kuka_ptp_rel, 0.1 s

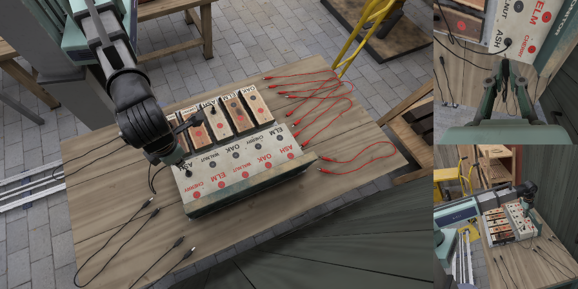R joints 70 97 91 96 5 -99 77, 290 -588 1044, 8 6 -100, 56 -83 0, 12. Torso joints 696. Base. Camera 373 -808 1606, 5 41 -91, 99 -13 -1

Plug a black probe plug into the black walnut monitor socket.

PTP_REL {A1 -2.81, A2 -0.21, A3 0.7, A4 0.7, A5 -3.96, A6 0.46, A7 2.11}
GRIP(0.0)
